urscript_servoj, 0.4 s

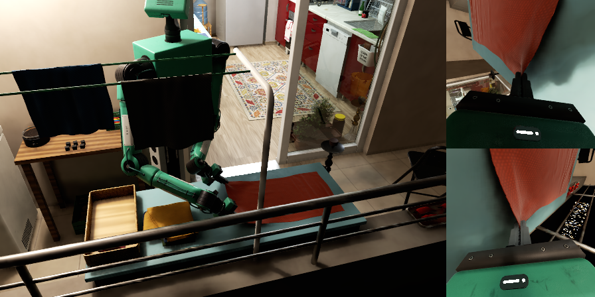R joints 21 19 -35 73 61 -42 -151, 642 -91 847, 43 62 -66, 18 66 73, 2. L joints 1 -8 -50 80 -49 -106 18, 397 31 845, 33 67 -67, -30 -60 -75, 2. Torso joints 855. Base. Camera 1400 -868 2013, -61 54 -58, 66 75 1
servoj([0.3587, 0.3260, -0.6155, 1.2667, 1.0706, -0.7247, -2.6388]) # right
rq_move(251) # right
servoj([0.0247, -0.1439, -0.8698, 1.4008, -0.8601, -1.8525, 0.3223]) # left
rq_move(251) # left
set_torso([0.855])
set_base([0.000, 0.000, 0.0000])

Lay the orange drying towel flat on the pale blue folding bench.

servoj([0.3608, 0.3260, -0.6114, 1.2538, 1.0985, -0.7260, -2.6585]) # right
rq_move(255) # right
servoj([0.0248, -0.1467, -0.8699, 1.3912, -0.8588, -1.8468, 0.3284]) # left
rq_move(255) # left
set_base([0.000, 0.000, 0.0001])
